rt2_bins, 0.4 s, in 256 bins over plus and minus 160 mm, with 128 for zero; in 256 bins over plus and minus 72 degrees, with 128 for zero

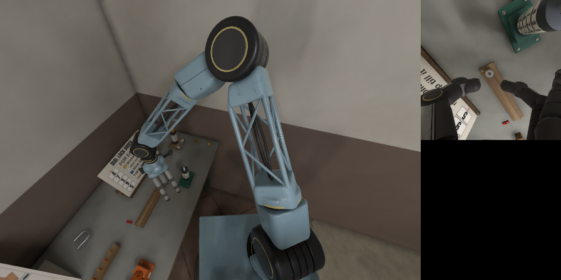R 407 441 67, -1 -1 -100, -80 -60 1, 37, tips 0 -31 158, 30 124 157, 0 29 161, -30 125 157. Base. Camera 17 200 820, 64 -3 -76, -4 -100 0

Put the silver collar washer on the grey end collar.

0 127 129 108 129 128 152 192 128 128 128 128 128 128 128 128 128 128 128 128 128 128 128
